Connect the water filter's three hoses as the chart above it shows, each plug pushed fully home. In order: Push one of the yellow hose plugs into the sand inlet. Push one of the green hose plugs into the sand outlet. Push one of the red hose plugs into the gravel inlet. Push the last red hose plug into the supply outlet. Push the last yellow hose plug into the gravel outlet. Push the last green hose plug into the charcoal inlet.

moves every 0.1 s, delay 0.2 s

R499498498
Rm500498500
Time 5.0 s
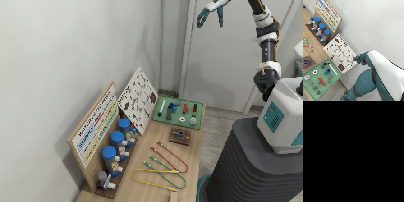C542 R580590506500600500400500493096t515488623i521606624m504606625r487607622l472604602e660598507

Ri498500500m500481499r500489501l500498501
Ri496500500m500456485r500458494l502476507
Ri495500500m502445462r502437467l506446496
Rm502459456r503449447l507439468
Ri498500500m502482469r502477457l505461455
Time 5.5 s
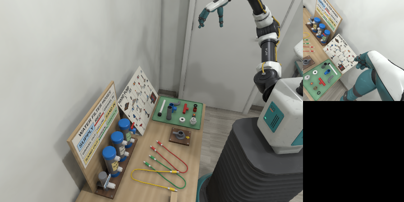C542 R580590506500600500400500493085t515488623i518605624m504572617r487577620l473589608e660598507

Rl501489465
Rm500499494r500500496l500501484
Rm500500495r500500498l500501494
Rr500501495l501500497 B500502499
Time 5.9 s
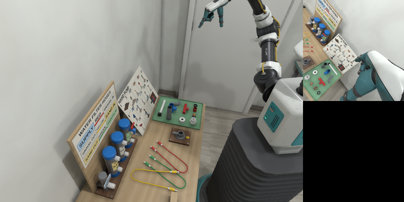C542 R580590506500600500400500493071t515488623i516605624m506543579r490540571l478538564e660598507

Rr500501496 B502508497
Rr500500498 B503515495
Rr500500499 B505523492
R498497494 B506530489
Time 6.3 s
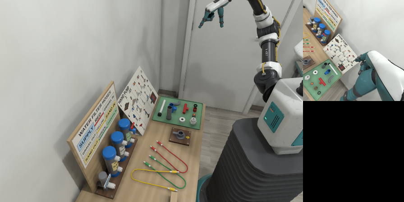C542 R581591506499600499400499493071t515488623i515605624m506544574r490540567l479539560e660598505

B508537486
B510543484
B511549482
B512554481
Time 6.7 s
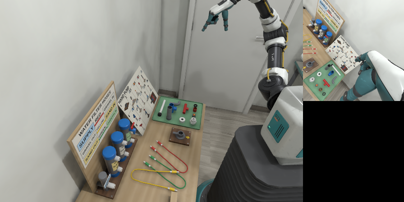C542 R583590492500600500400500497071t515488623i515605624m506544574r490540566l479539560e663597492

B513559479
B514563477
B514565476
B515567475
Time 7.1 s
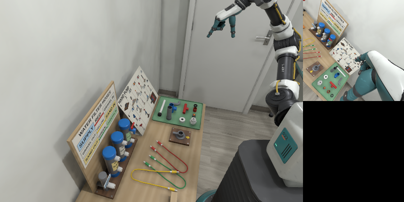C542 R585590472500600500400500503071t515488623i515605624m506544574r490540566l479539560e665598467

B515568475
B516570474
B516569475
B515566476
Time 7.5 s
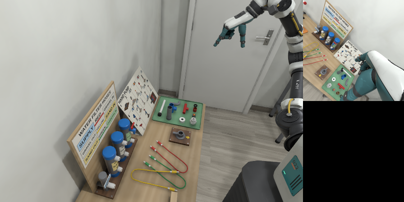C542 R587590446499600500401500511071t515488623i515605624m506544574r490540566l479539560e665598436

B514565476
B513560478
B513557479
B512552481
